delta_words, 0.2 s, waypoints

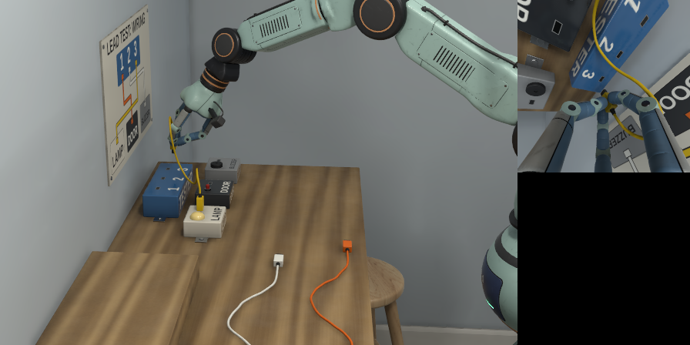R -174 589 1810, -50 86 12, -87 -50 -1, 6, tips 0 -2 144, 15 7 145, -14 6 145. Base. Camera 1557, 0 34 94, 100 0 0

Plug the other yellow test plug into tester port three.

R left 15 down 17 near 4 tipnear 2 cw 1 tipleft 4 close 6t500505497i489496495m510496495
